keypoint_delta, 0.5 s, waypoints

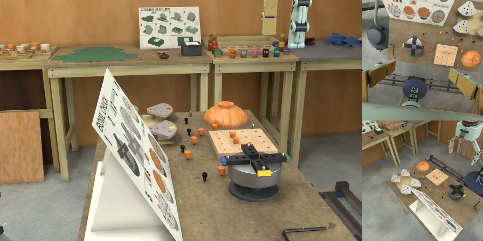R 231 162 997, 0 100 0, -11 0 99, 176. Base. Camera 507, 0 34 94, 100 1 0

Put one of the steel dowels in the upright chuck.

R500500500501499496500500505 B500355501
